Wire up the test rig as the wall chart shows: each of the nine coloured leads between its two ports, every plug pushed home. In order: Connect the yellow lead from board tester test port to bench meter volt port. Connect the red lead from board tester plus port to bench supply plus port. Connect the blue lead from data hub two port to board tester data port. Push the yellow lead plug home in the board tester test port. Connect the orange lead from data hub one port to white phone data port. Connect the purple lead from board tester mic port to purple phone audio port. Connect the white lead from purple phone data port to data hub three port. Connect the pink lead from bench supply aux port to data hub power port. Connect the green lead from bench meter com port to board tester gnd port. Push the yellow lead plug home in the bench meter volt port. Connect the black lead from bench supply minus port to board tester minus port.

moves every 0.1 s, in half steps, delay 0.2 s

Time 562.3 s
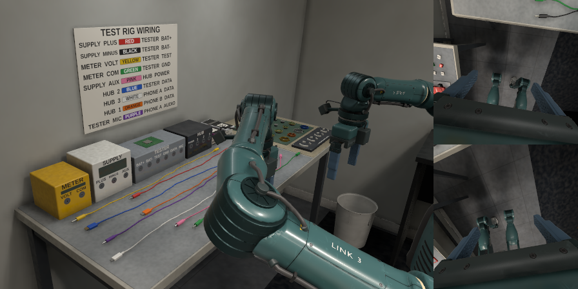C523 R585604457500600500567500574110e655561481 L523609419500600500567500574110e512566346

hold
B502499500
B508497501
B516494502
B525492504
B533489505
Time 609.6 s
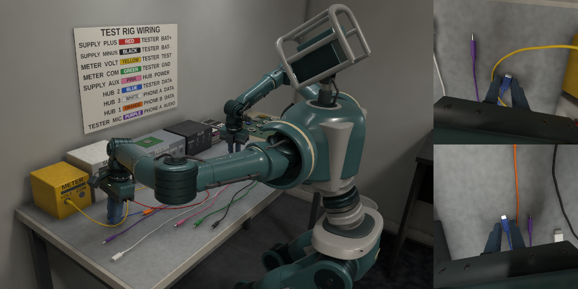C523 R525656586508598516589500454018e577572618 L433656466488599488431500572022e483591412

L503504506500516500500
L501510501500506500500
L500508500500502500500
hold
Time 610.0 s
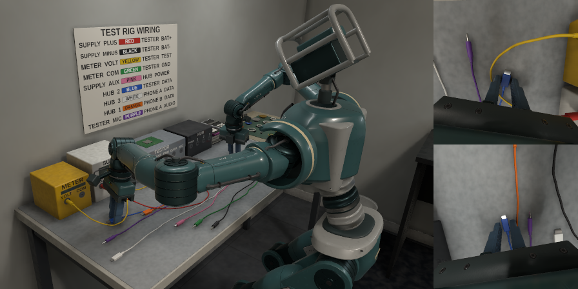C523 R525656586508598516589500454018e577572618 L434656467486598489439500580022e483592411

hold
R499504499499500499482 L500504500500500500478
R500502500 L499502501
hold
hold
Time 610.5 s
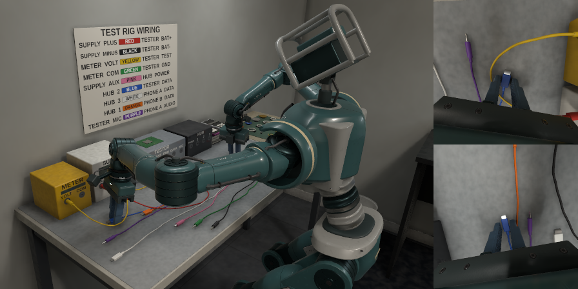C523 R525656586509598516589499454012e577572618 L434656467486598489440500580016e484592411

hold
R500500503 L500500500
R500488503 L500488500
R500472500 L500472500
R500450497 L500450500
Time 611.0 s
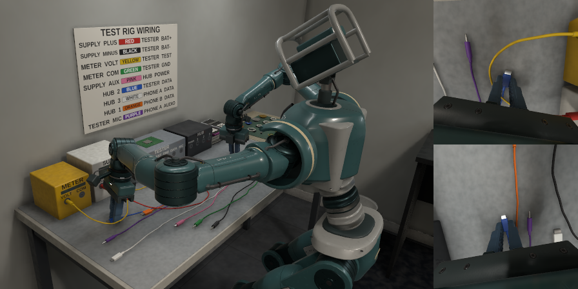C523 R525656586509598515589499454011e577571618 L434655467486598489440500580015e484592411

R501438499 L500436500e501482501
R500444500 L500444500
R500462500 L500462500
R500482500500500500500 L499484499
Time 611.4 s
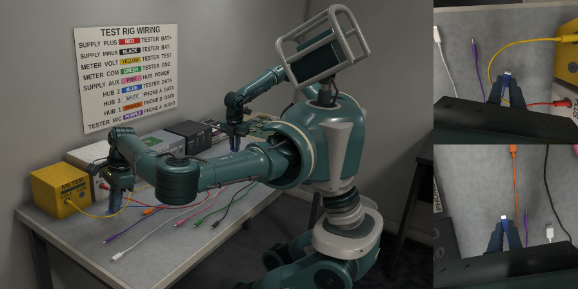C523 R525645586508598516589500454011e581566618 L434645467486598490440500580015e484589411

L500496500
hold
L500500500
R501500501500498500500 L501500501
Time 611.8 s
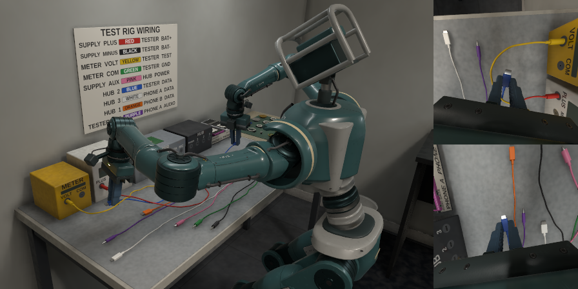C523 R525642586508598515589500454011e581566618 L434641467486598489440500580015e484589411

R504500510500488500500 L508500514500504500500
R509498521500476500500 L518500530500510500500
R515494536500458500500 L533498557500518500500
R520492547500444500500e555506522 L548496582500524500500
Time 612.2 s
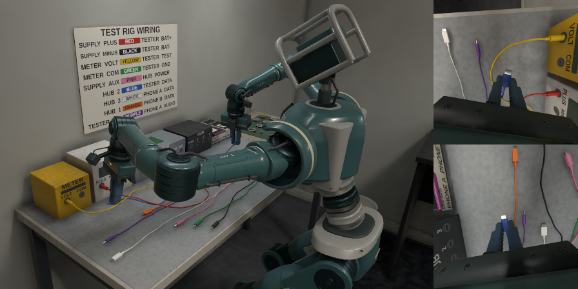C523 R526642588507598516593500463011e584566619 L435641470486598490442500582015e483588412

R526492553500438500500e566506522 L558496597500528500500
R526494553500436500500 L563496603501530499500
R526494553500434500500 L565496604501532499500e470466565
R526492553500434500500 L563496606501532499500
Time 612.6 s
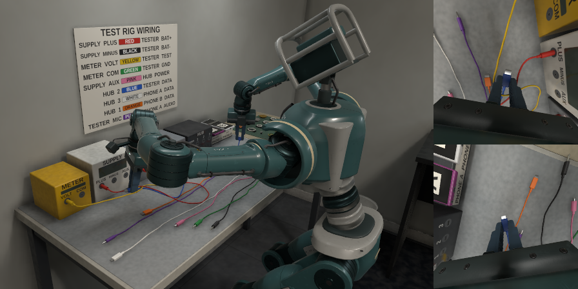C523 R531640599499599517600500506011e597568624 L447640490484598493460500592015e477584422

R526492553500436500500 L566496606501532499500
R524492551503436500500 L567496607501532499500
R523492550503434500500 L563496606501532499500
R523494547500436500500e559520501 L564496607501532499500e487478602
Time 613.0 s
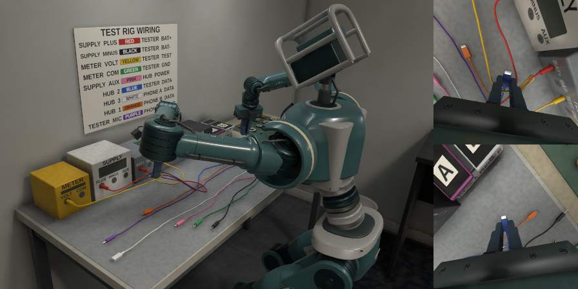C523 R537638612489598515582500558011e613574627 L462640515482598497486501599015e471577440

R520496539500450500500 L573494616503532497500e494478606
R518496530500466500500 L588490626506530494500e499482612
R512500519500484500500 L592488630509530492500e506490610
L594488632510530490500e513494609
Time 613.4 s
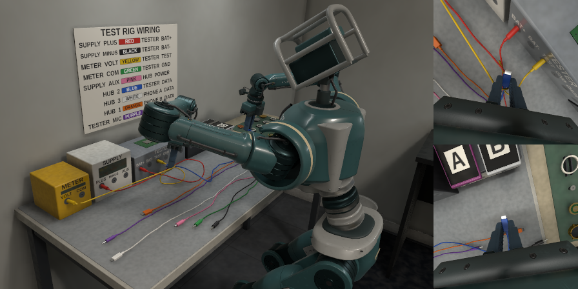C523 R540637619486598511560500580011e622578627 L470640532479598497508505600015e470573461

L576492619504528496500e521500608
R499498499500498500500 L566496612503530497500e528502604
L567494610504532499500
L577492617507534496500
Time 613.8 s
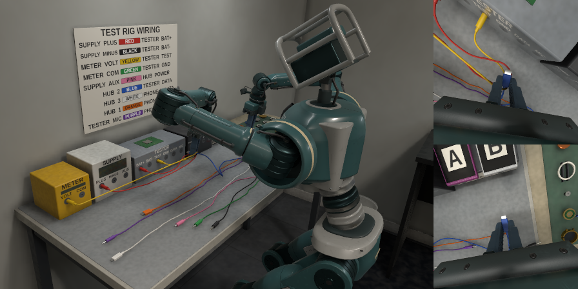C523 R541637620486598510558500581011e623578627 L486639557482598502530503595015e474572485

L598488633510536490500
L608488643513534488500
L504500496500496500500 B500500500
L488498459
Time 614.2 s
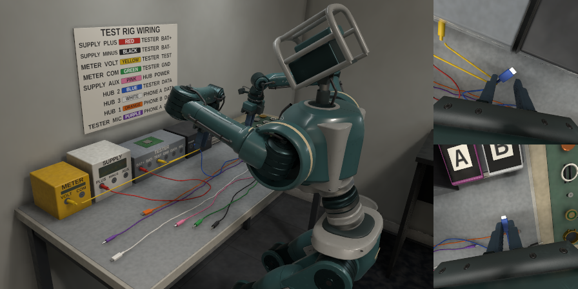C523 R539636618486598511557499582011e622578627 L491639573478597499550512586067e483575503

hold
hold
hold
hold
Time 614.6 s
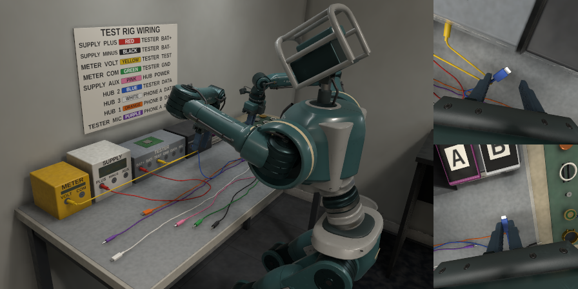C523 R540637619486598510558500582011e623578627 L488640566476597496544514588049e480574497

hold
hold
hold
hold
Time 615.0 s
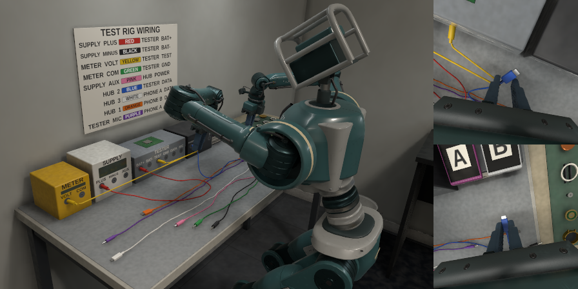C523 R540636619486598510557500582011e622578627 L486640564475597495543516589019e479574497

L539492518511490492536
L554492510514476492500
L562494493513462493500
L567496477511450492500
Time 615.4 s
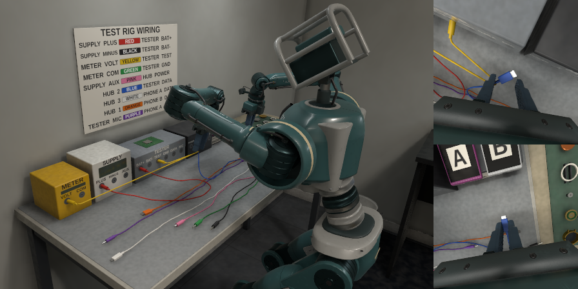C523 R540637619486598510557500582011e623578627 L490640564476597496537513592059e479573497

L581494475513444490500
L592492478514442489500
L605492479514442486505
L507496502499500501500
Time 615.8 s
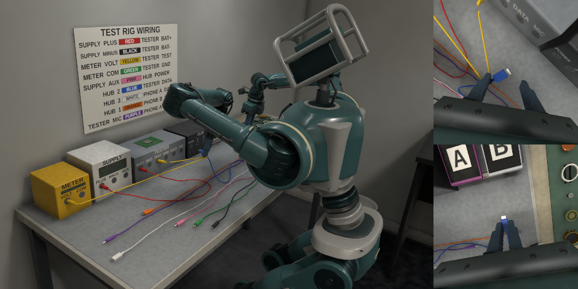C523 R539637619486598510557499582011e622578627 L497640555474596493503508600059e479570494

L501496513497512500500
L527494510503492492500
hold
hold
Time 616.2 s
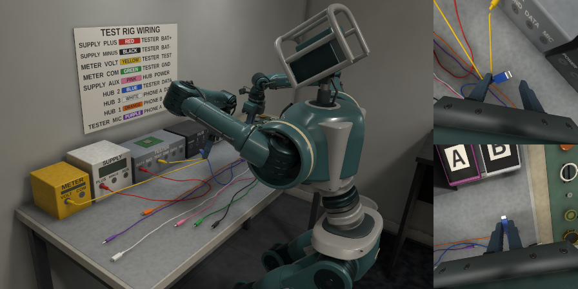C523 R540637619486598510557500582011e623578627 L495640554468594492503509600057e479570494

hold
hold
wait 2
L530508508503494489510
L530524508
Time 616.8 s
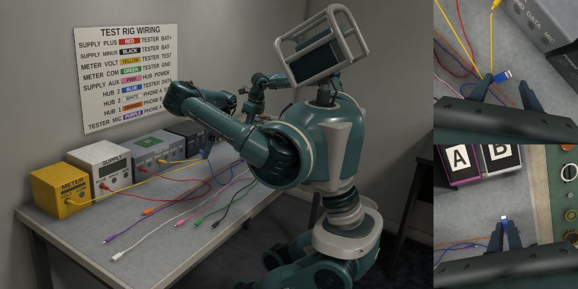C523 R540637619486598510557500582011e623578627 L495640553469595492502509600057e479570493

L530536508
L530542510
L530542510
L527534508503492492488
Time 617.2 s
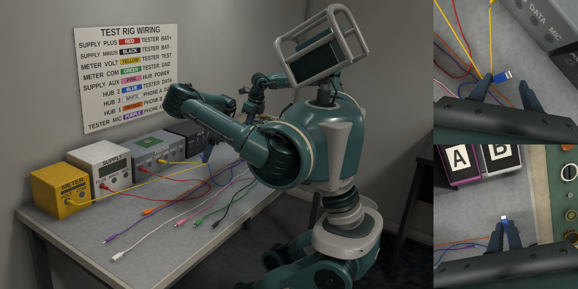C523 R540637619486598510557500582011e623578627 L495646553469595492502509600062e478573495

L523518500
L516502496
L509492492
L504484487504494490500
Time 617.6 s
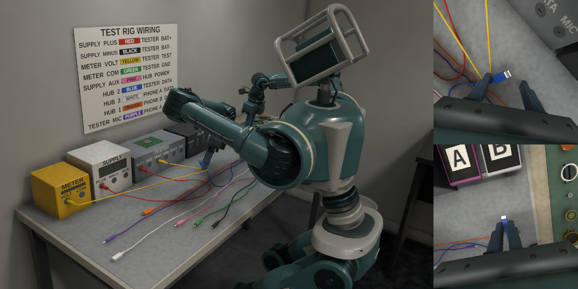C523 R540637619486598510557500582011e623578627 L494651553469595491502510600059e478575495

L502468484
L500454483
L499444482
L496442482
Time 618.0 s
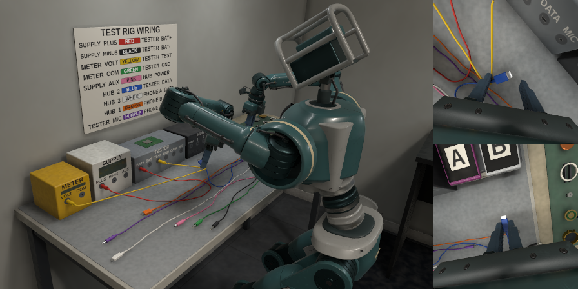C523 R541637619486598510557500582011e623578627 L493645549472596493501508600057e476572489

L493452484
L493464487
L495480491
hold
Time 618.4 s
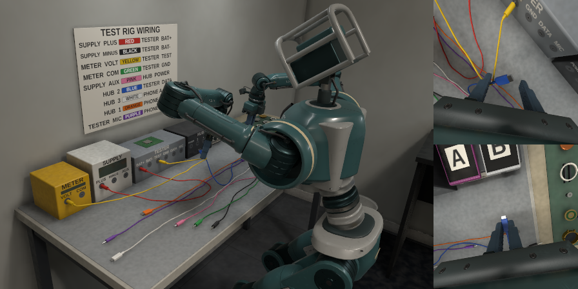C523 R540637619486598510557500582011e623578627 L493636547473596493500508600057e476568484

hold
hold
hold
hold
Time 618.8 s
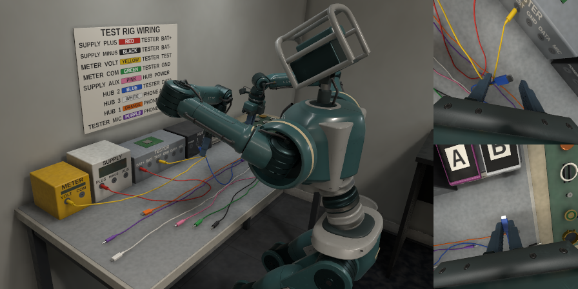C523 R540637619486598510557500582011e623578627 L492634546473596493500508600057e475568483

hold
hold
L497510500501500501500e500498497
L497524500504500501500e499502499
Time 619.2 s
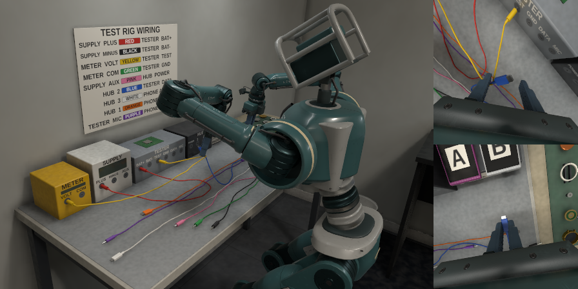C523 R540637619486598510557500582011e623578627 L492634546473596493500508600057e475568483

L496540499507500504500
L496552499507500504500
L494558500508502506500
L496556501508502506500
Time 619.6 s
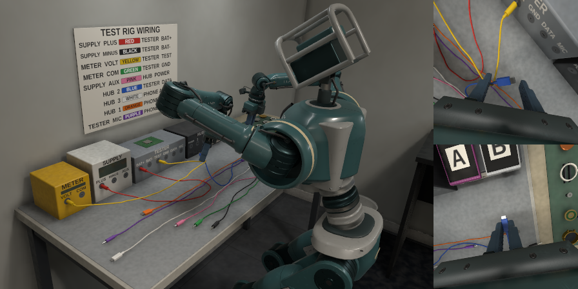C523 R540637619486598510557500582011e623578627 L492643546471596497501504600057e475570484

L497544500506502506500
L500532500504502504509
L499516501
L500506500
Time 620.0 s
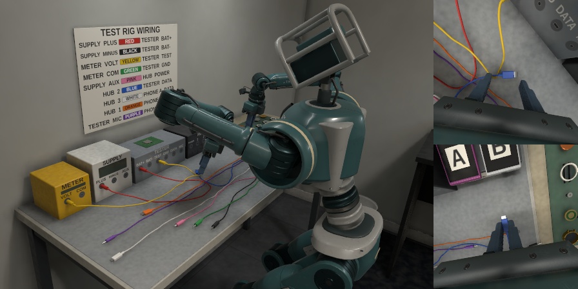C523 R540637619486598510557500582011e623578627 L492652546467594502502499600061e473575485

hold
L499500499500500500524
L490500498
L483500497
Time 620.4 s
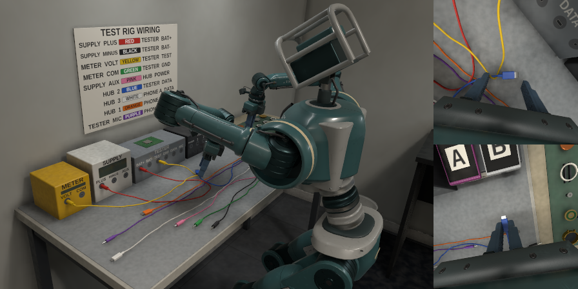C523 R540637619486598510557500582011e623578627 L492653546466594502502499600075e473575485

L479502495
L477500494
L479490493
L480478491
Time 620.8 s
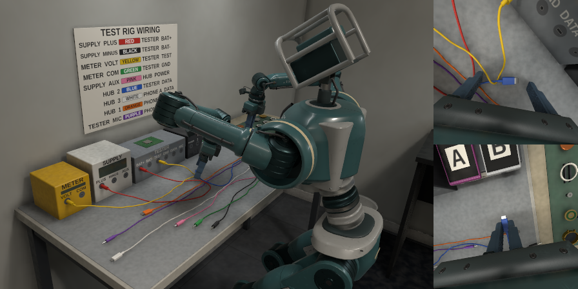C523 R540637619486598510557500582011e623578627 L487653545467594502503499600090e472575482

L489464491500500497500
L497454491500500492500
L510446496500500486500
L517444500499500484500
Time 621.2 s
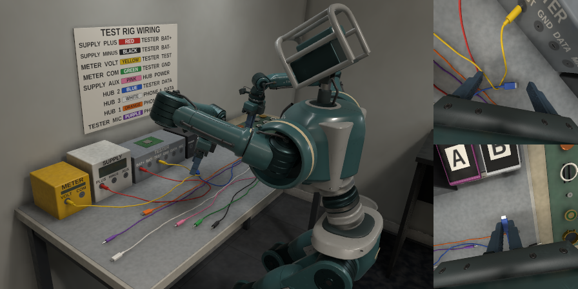C523 R540637619486598510557500582011e623578627 L485646543469595502502498600090e472573477

L518450502499500487500
L516462502500500489500
L507478502
L501494501500500497500
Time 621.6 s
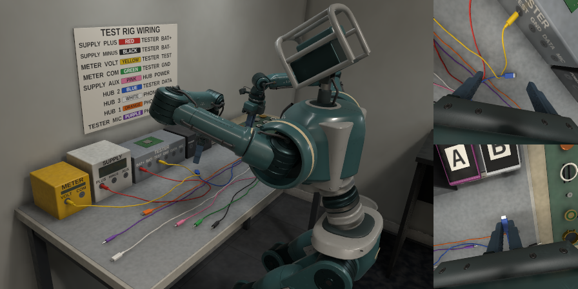C523 R540637619486598510557500582011e623578627 L488636543479598502502498600090e472570474

hold
hold
L501502496499510499460
L502506493499522499460e499500490
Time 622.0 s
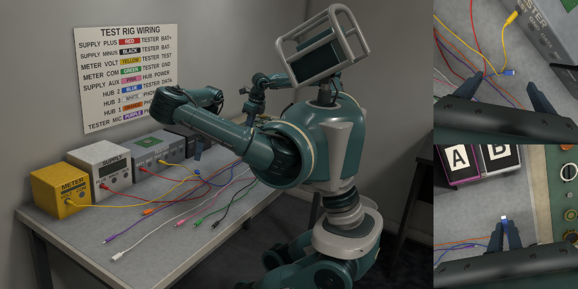C523 R540637619486598510557500582011e623578627 L489635543480598502502498600090e472569473

L503512489497538497460
L506514486496550496460
L507518482494558494460
L507518482494560494460
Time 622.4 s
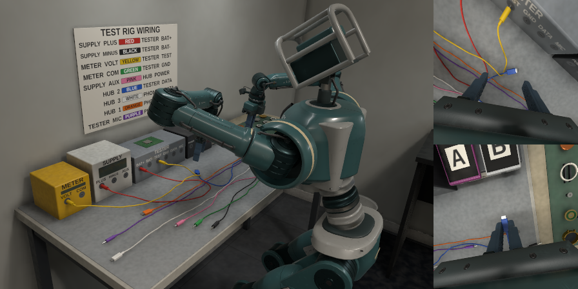C523 R540637619486598510557500582011e623578627 L490637541484599505528500596062e471571470

L507516482494560494462
L506516483496558496500e493514476
L507518482496558496500e495512477
L507516482494556494500e495514480
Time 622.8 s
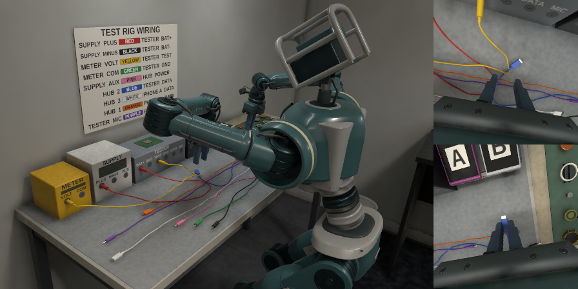C523 R540637619486598510557500582011e623578627 L491641537491599507567501574026e469575465

L506512486496544496500
L503508492497528497500
L501504496499514499500
hold
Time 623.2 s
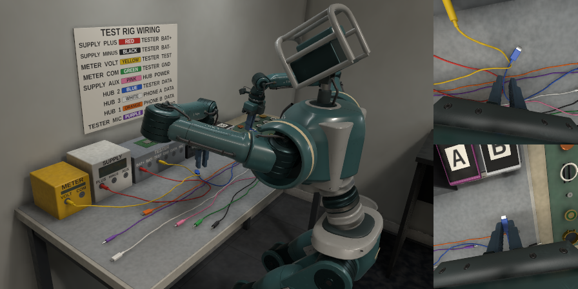C523 R540637619486598510557500582011e623578627 L492644534496600506588501548015e468578462

hold
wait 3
L499498499
hold
hold
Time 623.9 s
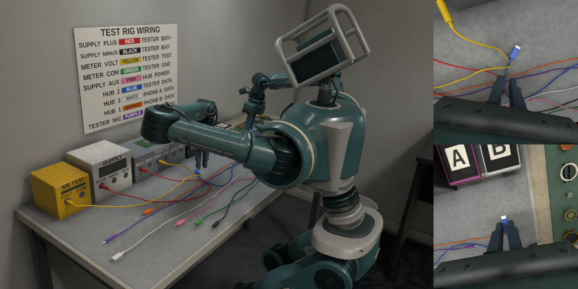C523 R540637619486598510557500582011e623578627 L492644534496600506588500547015e468578461

hold
L500518500497492497500
L501536501493486496500
L501542501493486496500
L500538503493488496500
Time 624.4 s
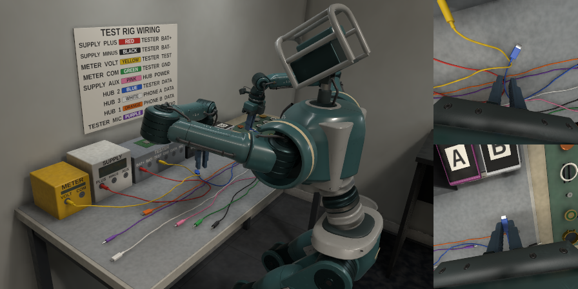C523 R540637619486598510557500582011e623578627 L492647534498600503586500551015e468580463

L499534501494492497500
L499528501494496497500
L499516501
hold
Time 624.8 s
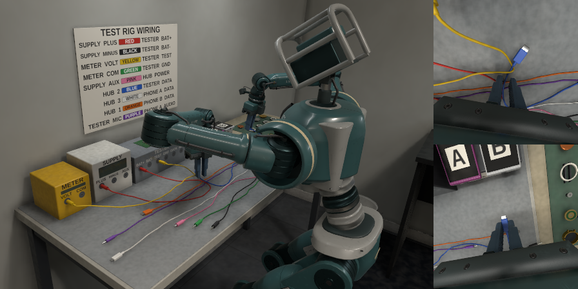C523 R540637619486598510557500582011e623578627 L492655534500600498582501557015e467584466

hold
L500500500500500500486
hold
hold
hold
